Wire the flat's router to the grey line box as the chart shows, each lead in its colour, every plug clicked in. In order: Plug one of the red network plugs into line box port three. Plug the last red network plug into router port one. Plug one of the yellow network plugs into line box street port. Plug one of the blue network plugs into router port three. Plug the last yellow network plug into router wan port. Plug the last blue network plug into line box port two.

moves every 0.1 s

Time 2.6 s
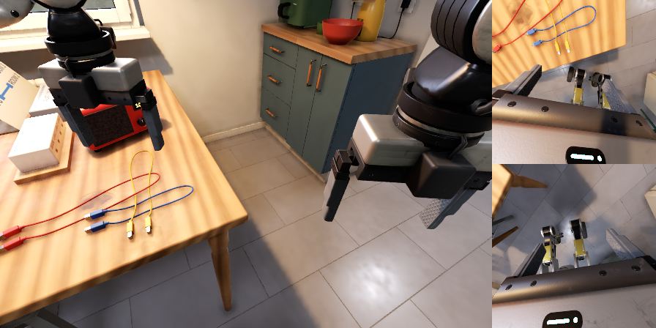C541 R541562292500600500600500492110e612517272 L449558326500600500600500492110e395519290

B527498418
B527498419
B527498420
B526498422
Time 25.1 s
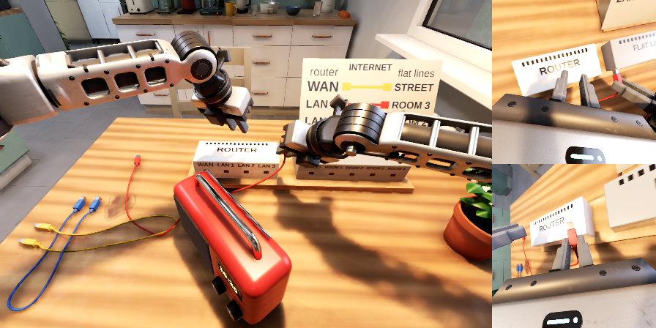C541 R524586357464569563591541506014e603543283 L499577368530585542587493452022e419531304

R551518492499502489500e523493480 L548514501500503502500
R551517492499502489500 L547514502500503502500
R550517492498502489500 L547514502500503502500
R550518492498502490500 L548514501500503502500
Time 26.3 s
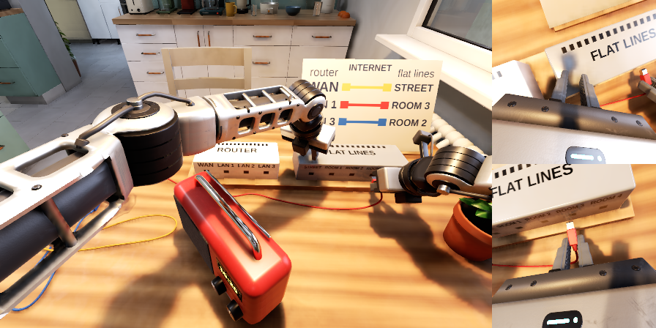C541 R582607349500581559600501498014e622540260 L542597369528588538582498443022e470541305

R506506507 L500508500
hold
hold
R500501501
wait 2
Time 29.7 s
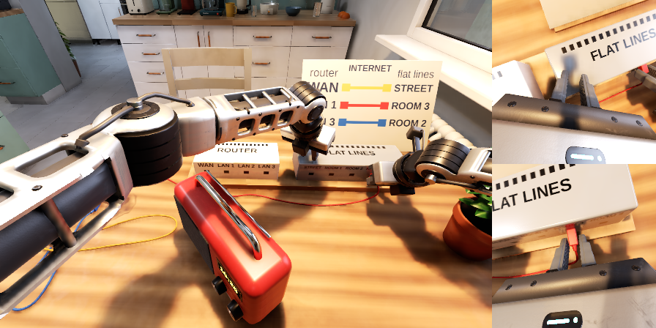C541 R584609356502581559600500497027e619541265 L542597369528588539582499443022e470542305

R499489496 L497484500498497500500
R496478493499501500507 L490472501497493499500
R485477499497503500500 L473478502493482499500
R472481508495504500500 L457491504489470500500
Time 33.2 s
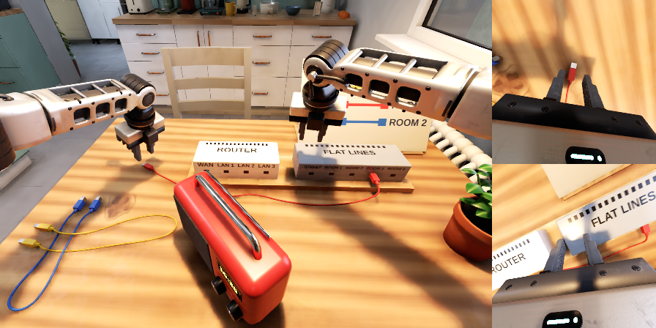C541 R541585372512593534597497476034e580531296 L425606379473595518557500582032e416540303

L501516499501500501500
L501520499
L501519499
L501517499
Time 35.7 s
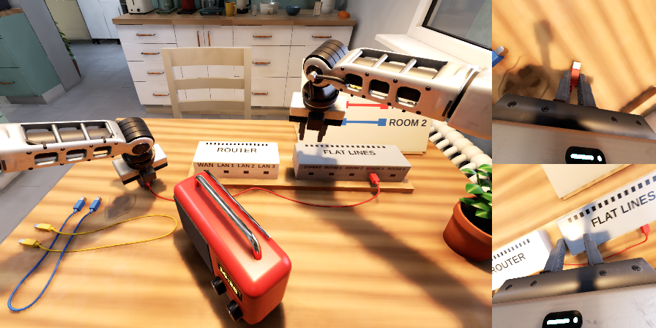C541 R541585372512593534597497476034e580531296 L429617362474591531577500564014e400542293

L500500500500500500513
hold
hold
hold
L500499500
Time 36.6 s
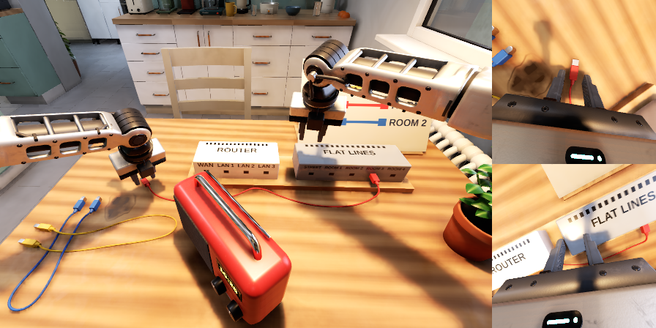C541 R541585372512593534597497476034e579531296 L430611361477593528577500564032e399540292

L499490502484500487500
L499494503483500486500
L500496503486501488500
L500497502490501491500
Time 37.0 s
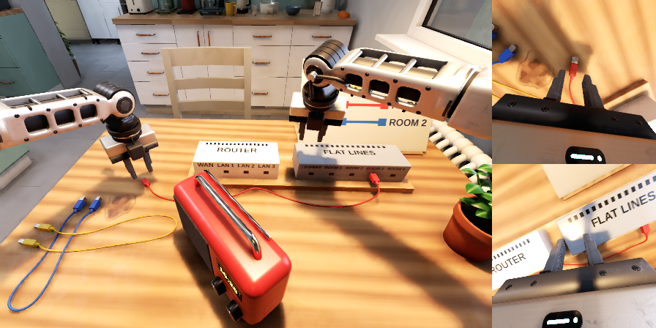C541 R541585372512593534597497476034e580531296 L429608362496600505577500564032e402540295

L500498501494500495500
L500499500
hold
hold
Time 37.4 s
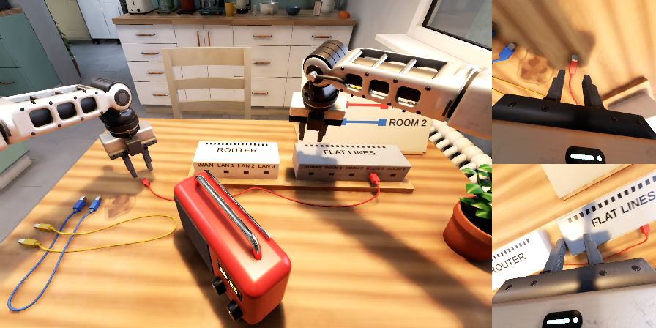C541 R541585372512593534597497476034e580531296 L430607362500600500577500563032e404540296

hold
hold
L499508500499499499500
L499515500497498498500
L500519499497497497500
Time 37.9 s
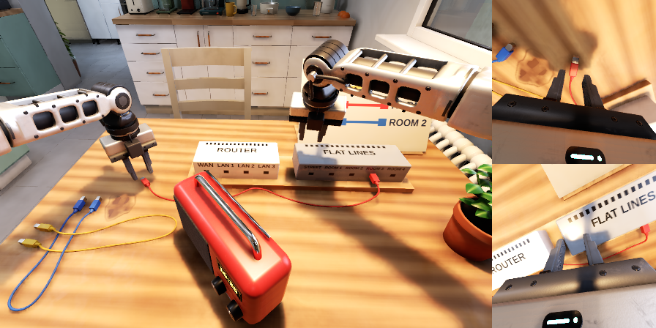C541 R541585372512593534597497476034e580531296 L429611362502600498576500565032e405542297

L500518499497498497500e507506504
L500516499497498498500
L500513500498498499500
L500508499499499499500
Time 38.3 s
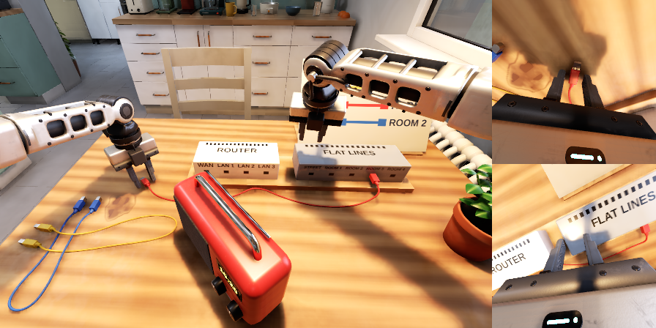C541 R541585372512593534597497476034e579531296 L429618362505600494574500567032e408545298

L500503500500500499468
L500500500500500500500
L500500500
hold
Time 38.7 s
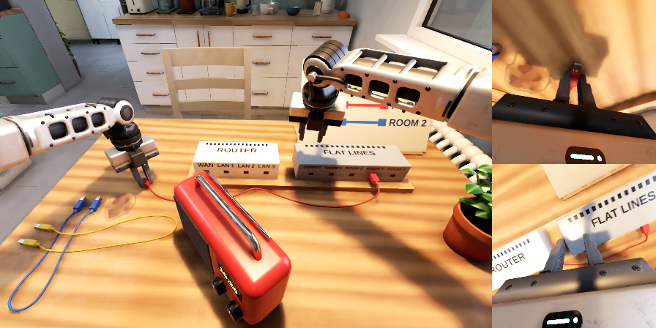C541 R541585372512593534597497476034e580531296 L429618362506600494574500567014e408546298

R498500500500501502488 L500498500
R490501502500504509500 L502487500
R481503504499508518500 L505475499500502500500
R472504504497512525500 L517471497501508500500
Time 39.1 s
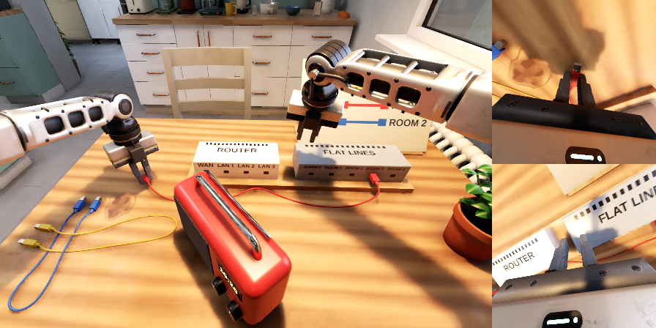C541 R538586372504594533596506471022e580533296 L430615362506600494574500567014e407543298

R467503505495514530500 L532472496502514500500
R464503506493514532500 L541473495502518500500
R463504507491514531500 L544474494502520501500
R461508507491512525500 L544476494502520501500e515486509
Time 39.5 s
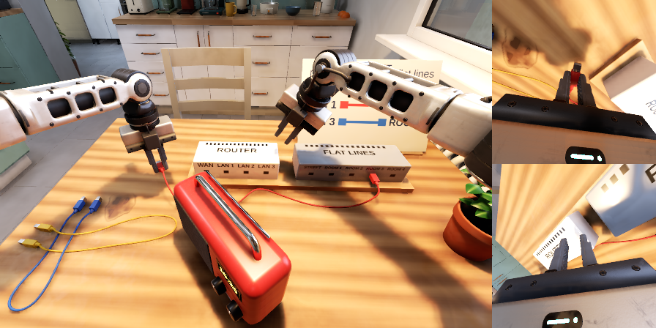C541 R522587375464590526573544448022e576541297 L446601360504600496589499546014e409538300

R464512506493508519500 L544478494502519500500e517487509
R478516504496504511500 L542486494502516500500e518492509
R492519502499502504500 L540494494501514501500
R498517500 L538500493501513501500
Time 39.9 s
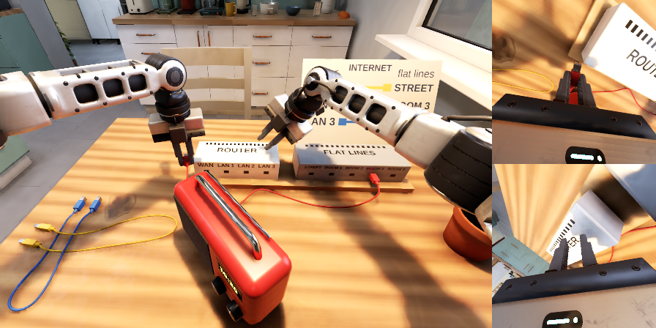C541 R511594377450583523559552438022e568547298 L465594357502600498598499521014e418534304

R500513500 L538502493501513500500
R501510500 L538504494501513500500
L536508496501511501500
L527518497501508501500
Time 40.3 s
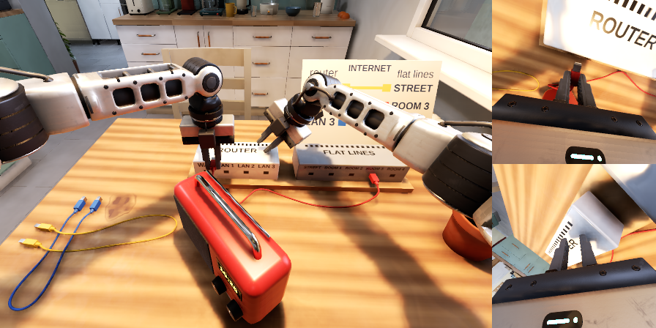C541 R511595377450583524558553439021e568548298 L482596355500600499600500502014e428536307

L517526498501506500500
L508528499e507511501
L503524500e505508501
L500514501
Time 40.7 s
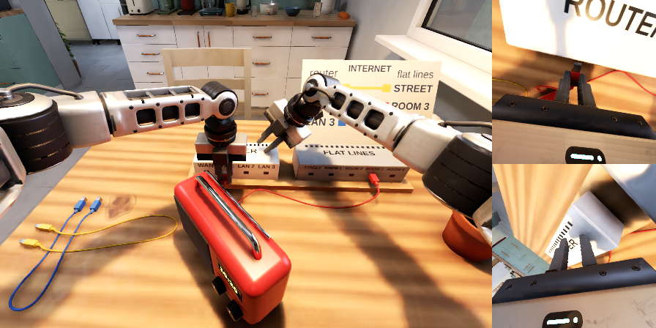C541 R511595377450583524558553439021e568548298 L486607354500600500600500497014e432541308

hold
hold
hold
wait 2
L500501502
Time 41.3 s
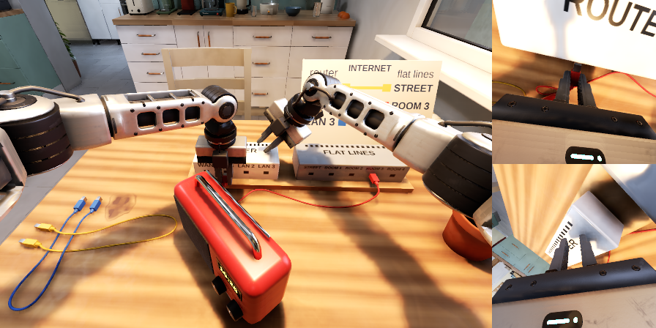C541 R511595377450583524558553439021e568548298 L486608354500600501600500497014e432541308

hold
hold
L500501501
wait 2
L500502502499500500500
L500503504498500501500
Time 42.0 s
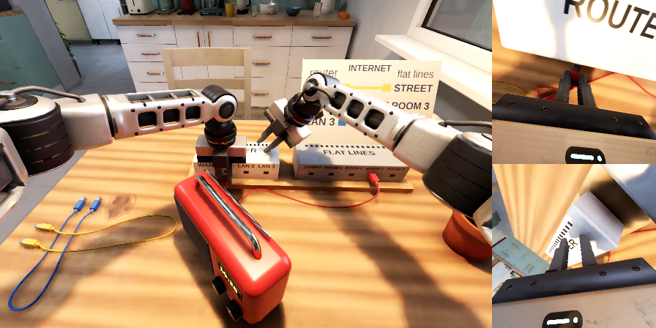C541 R511595377450583524558553439021e568548298 L486608354500600500600500497014e432541308

L500503505
L500502506
L500501507
L500501507
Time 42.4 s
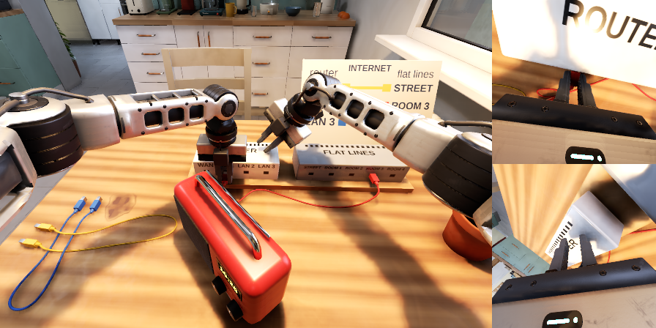C541 R511595377450583524558553439021e568548298 L486609357499600499600501497014e435542308

L500501507
L500502508
L500502508
L500502508
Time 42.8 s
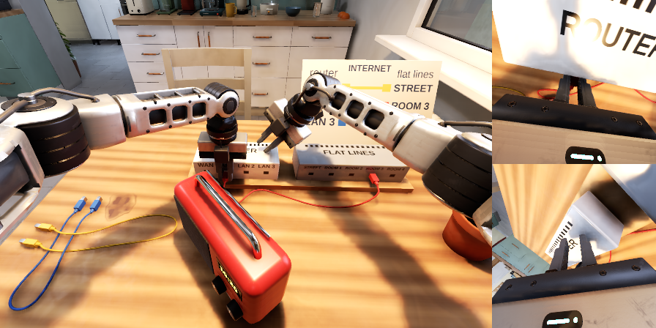C541 R511595377450583524558553439021e568548298 L486608358499600498600501497014e437542309

L500502509
L500502510
L500502511
hold
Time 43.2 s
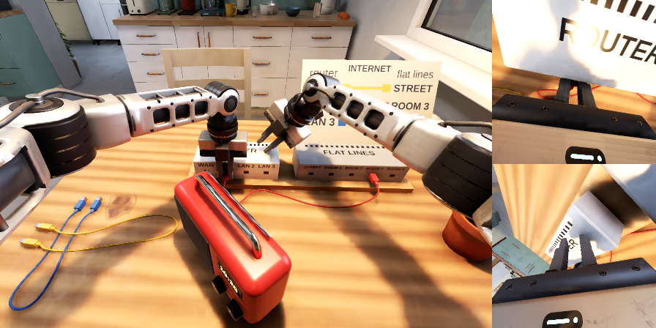C541 R511595377450583524558553439021e568548298 L486608360499600497600501497014e439542309

L500502506
L500502504
L499502502
hold
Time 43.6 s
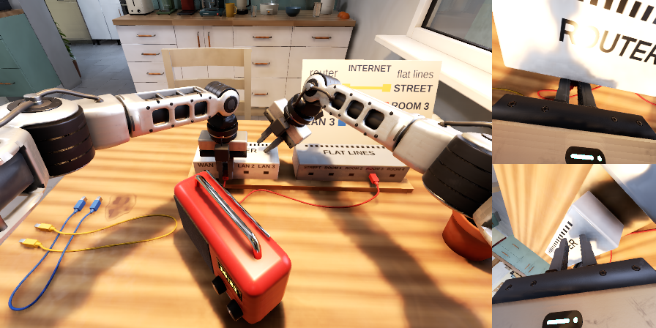C541 R511595377450583524558553439021e568548298 L486608360499600499600501497014e438542309

hold
R501504500 L500502502500500500513
R500497500499499500513 L500499501
R498484498 L498488499
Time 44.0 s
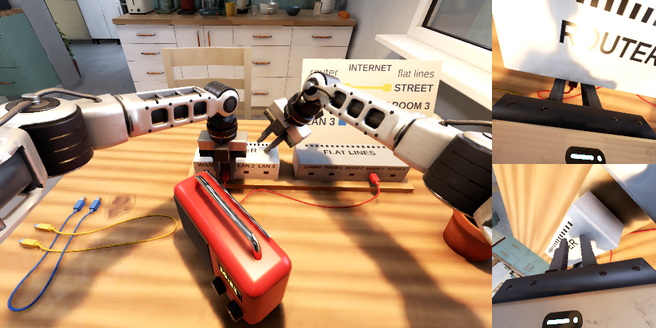C541 R511594377449583524559553439032e568547298 L486608359499600499600500497027e438542308

R494473494500496500500 L495475496500498500500
R479470486503489502500 L481471492500492499500
R464477476505482504500 L466475490499486497500e459484493
R457481471506479505500 L456482488499483497500
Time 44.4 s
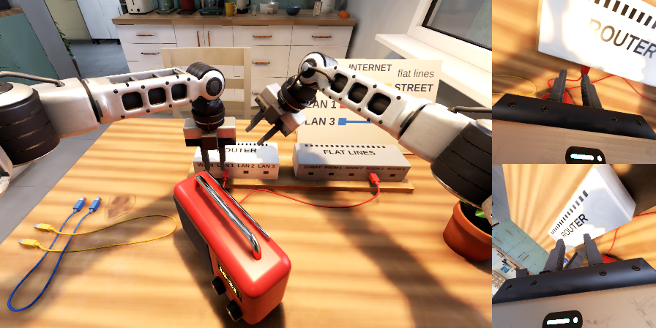C541 R502583370444581518566557451034e570544298 L478597357502600499600499508027e426536307

R455482470506478506500 L452488486499482497500
R455483470507478507500 L449494485498481497500
R455483470507479507500 L448499485498481497500
R455483470508480508500 L449501485498482497500
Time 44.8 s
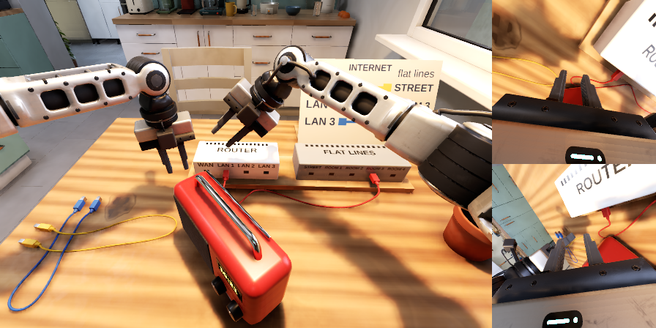C541 R483576357432573506571567480034e565545299 L456594350507600498593495536027e405535297

R455483470508480509500 L449500485498482497500e462497472
R458484472508481509500 L449500485497482497500
R462485475508484509500 L449500486497482498500
R470488480507488507500 L449501486497482498500
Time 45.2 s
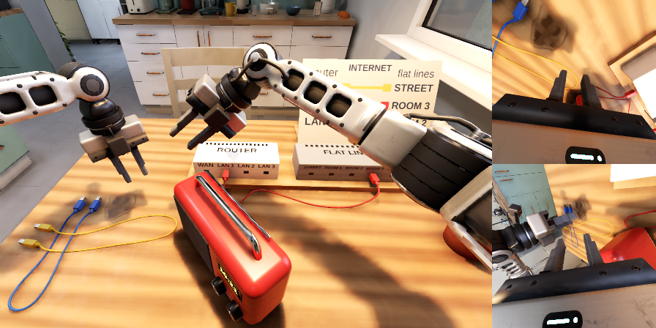C541 R464569345423564494563577508034e558547299 L434594343512599498579492560027e390535284

R479491485505491505500 L449501485497482497500
R489496492502495503500 L449500485497482497500
L449500485497482498500
R501500500500500500500 L449500486496482498500
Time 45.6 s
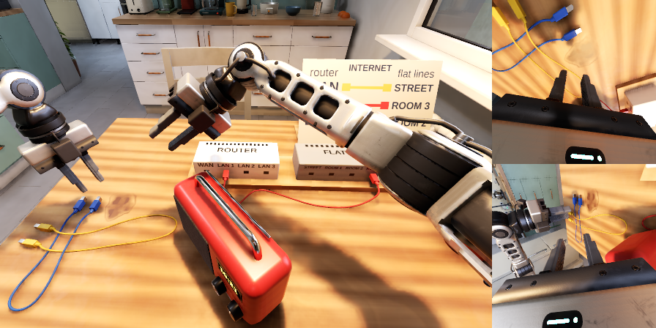C541 R458566341421560490558579517034e555548299 L414594338516599497562492578027e380535270

R501500500 L449501486496481498500
L450507486496481497500
L452514486496482497500
L458520488496483498500
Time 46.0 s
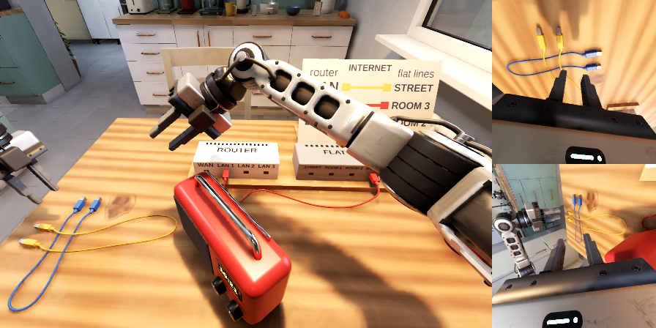C541 R459566341421560490558579517034e555548299 L389597330522597497534495594027e376536260

L465524490496484498500
L473523492496487499500
L481518495498491499500
L491510498499496500500
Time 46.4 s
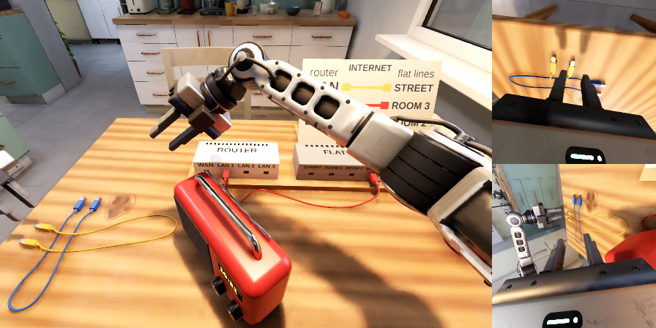C541 R459566341421560490558579517034e555548299 L377606327525597497515500599027e375538259

L497503499
hold
hold
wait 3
L500499499
